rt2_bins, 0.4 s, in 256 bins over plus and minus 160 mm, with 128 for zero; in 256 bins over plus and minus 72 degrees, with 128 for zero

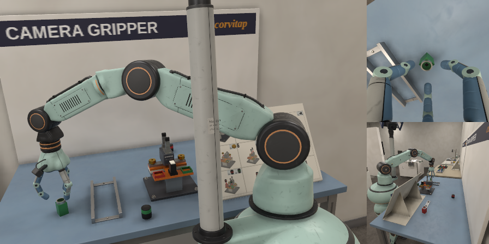R 342 571 75, -1 0 -100, 80 60 -1, 61, tips 0 -39 147, 33 19 146, -33 19 146. Base. Camera -625 420 574, 92 -26 -30, -29 -96 -4

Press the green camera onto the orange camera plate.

0 125 128 122 128 128 110 163 128 132 128 125 127 128 131 127 128 128 128 128
